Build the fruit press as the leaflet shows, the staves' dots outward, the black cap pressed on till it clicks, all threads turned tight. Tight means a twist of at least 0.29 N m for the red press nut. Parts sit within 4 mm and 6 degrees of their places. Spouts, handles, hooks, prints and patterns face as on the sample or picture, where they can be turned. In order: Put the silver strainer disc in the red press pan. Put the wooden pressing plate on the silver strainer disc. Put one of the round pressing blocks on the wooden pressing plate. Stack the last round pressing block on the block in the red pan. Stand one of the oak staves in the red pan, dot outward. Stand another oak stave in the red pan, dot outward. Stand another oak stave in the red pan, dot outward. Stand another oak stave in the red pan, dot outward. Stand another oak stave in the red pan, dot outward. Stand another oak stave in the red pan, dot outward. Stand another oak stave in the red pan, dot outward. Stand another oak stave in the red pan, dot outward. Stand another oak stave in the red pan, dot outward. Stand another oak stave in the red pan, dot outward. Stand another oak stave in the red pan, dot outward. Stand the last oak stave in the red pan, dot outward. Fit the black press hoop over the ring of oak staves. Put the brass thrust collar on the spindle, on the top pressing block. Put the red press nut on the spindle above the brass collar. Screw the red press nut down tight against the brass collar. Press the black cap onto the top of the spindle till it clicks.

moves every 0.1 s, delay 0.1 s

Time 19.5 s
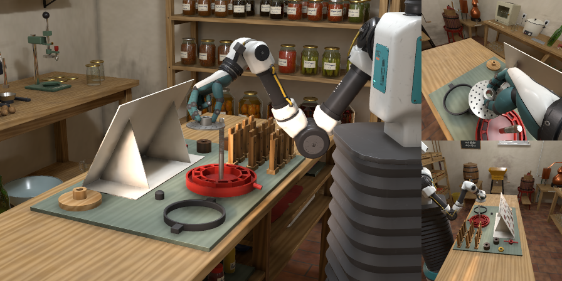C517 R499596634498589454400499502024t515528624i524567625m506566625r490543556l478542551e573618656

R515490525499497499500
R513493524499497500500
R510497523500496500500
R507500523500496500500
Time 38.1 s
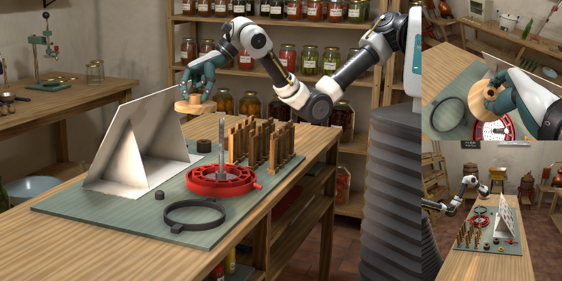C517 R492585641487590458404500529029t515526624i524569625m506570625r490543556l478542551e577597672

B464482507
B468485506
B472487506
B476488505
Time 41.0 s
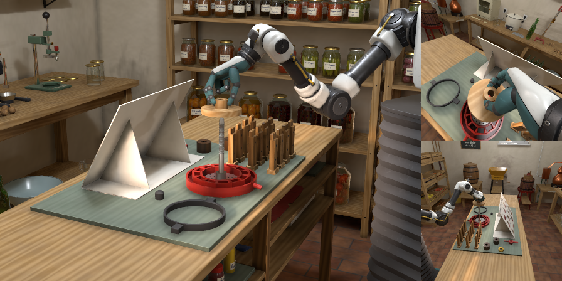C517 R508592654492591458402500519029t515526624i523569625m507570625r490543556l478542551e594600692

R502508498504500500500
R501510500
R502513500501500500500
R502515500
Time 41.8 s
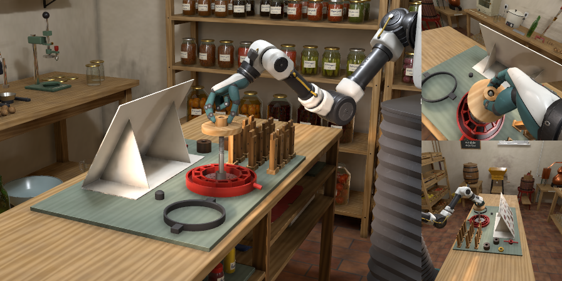C517 R508606654493592463402500519029t516526624i523569625m507570625r490543556l478542551e598605692

R501542500
R502542500
R502541500
R502537500t500519495
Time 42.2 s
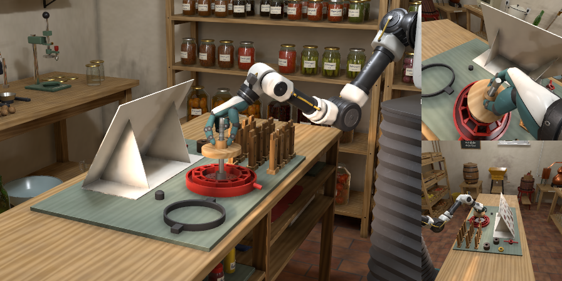C517 R508623654493592463402500519029t516526624i523569625m507570625r490543556l478542551e604610696

R502528500
R502520500
R501511500
R501506500t501515496i499493499m500493498
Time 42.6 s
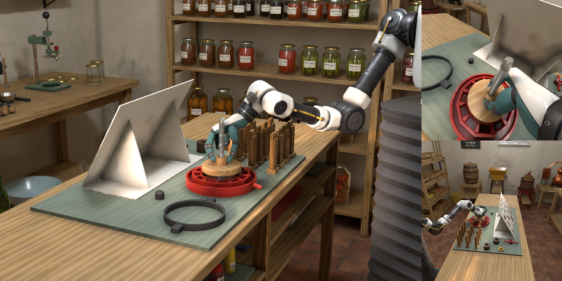C517 R509635654493592462402500519029t515526624i523569625m507570625r490543556l478542551e608614698

R501501499t500505499i500498500m500497500
R502500499t500499500i500501500m500501500
Rt500497500i500503500m500503500
Rt500495500i500505500m500505500
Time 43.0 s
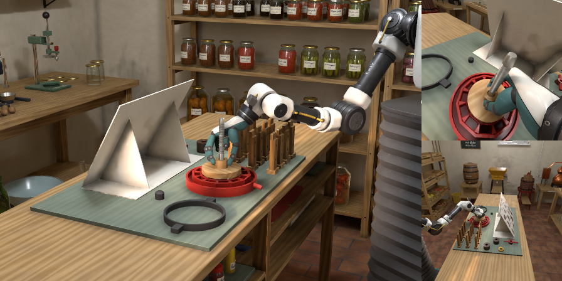C517 R509636654493592462402500519032t515524624i523570625m507572625r490543556l478542551e608614698

Rt500491500i500508500m500508500r500498504l500500503
R501498500t500493500i500505500m500505500r500499504l500499503
Rm499504500r500498507l501498506
Ri501500500
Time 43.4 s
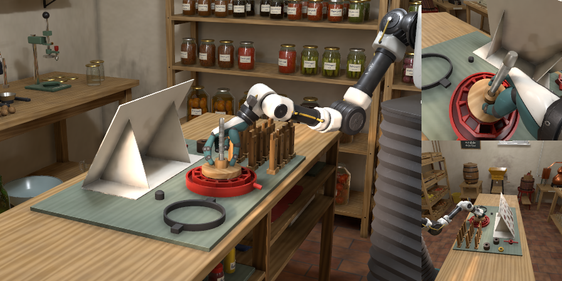C517 R509636654493592462402500519047t515516624i523578625m507578625r490542560l478541554e608614698

R501496500r500501503l500500503
R501492501r500500502l500500502
R502482504m500499500r500500502
R503470508
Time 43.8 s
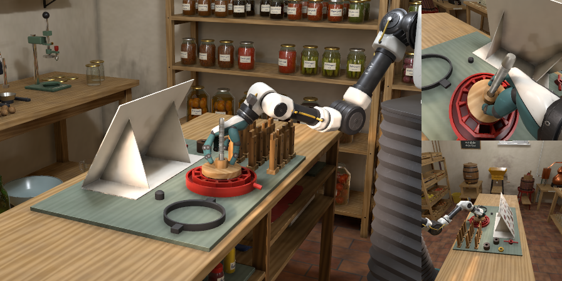C517 R509635654493592463402500519048t515516624i524578626m506580625r490541564l478540558e608614698

R504461514500498500500t500490500i500511500m500509500r500499501l500500501
R504456520500496500500
R502461530500492499500
R500470539500487499500
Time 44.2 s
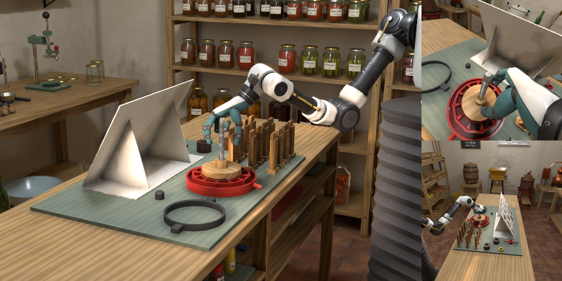C517 R509620661494592462401500516065t515507624i524587626m506587625r490540566l478539559e604613701

R499481547500483499500
R499489551500481498500
R499493553500480498500
R498496554500480498500
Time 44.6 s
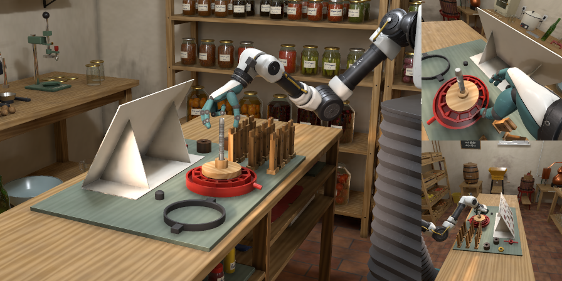C517 R509614679505593463400502493068t515506624i524588626m506588625r490540566l478539560e597609725

R499498553500481499500
R500500553500481499500
R502504552500481499500
R504508551500482500500
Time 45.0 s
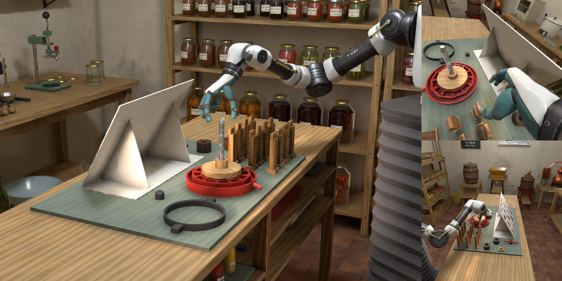C517 R508614701516593466406504466068t515506624i524588626m506588625r490540566l478539560e594595755

R507513549499482500500
R510516548499482501500
R512520546499482501500
R513522545499482501500
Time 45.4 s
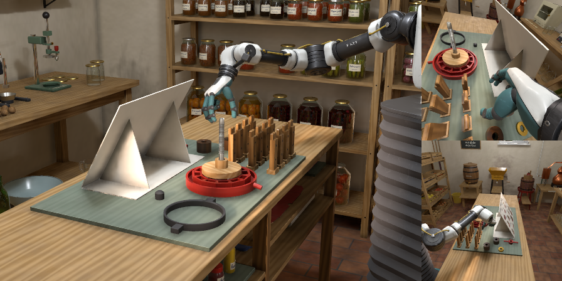C517 R511620721523593470417503444068t515506624i524588626m506588625r490540566l478539560e596580772

R513524542499481501500
R513526540499481501500
R511524531499483501500
R508519520499487501500
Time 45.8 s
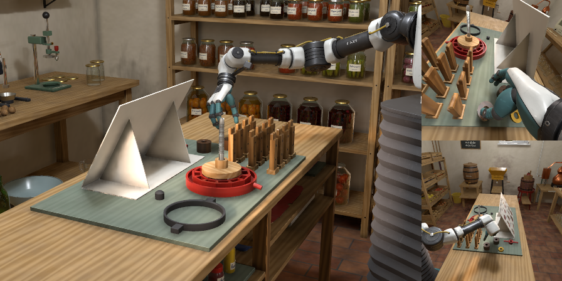C517 R516631739529593475434501425068t515506624i524588626m506588625r490540566l478539560e596577773

R505510510500491500500
R504503503
hold
hold
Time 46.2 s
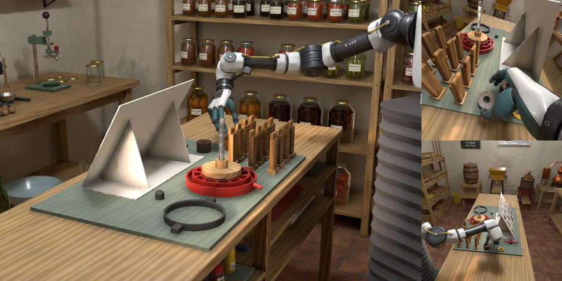C517 R517635743531592478442500419068t515506624i524588626m506588625r490540566l478539560e593580768

hold
R502503500
R502508499
R502516499500501501500
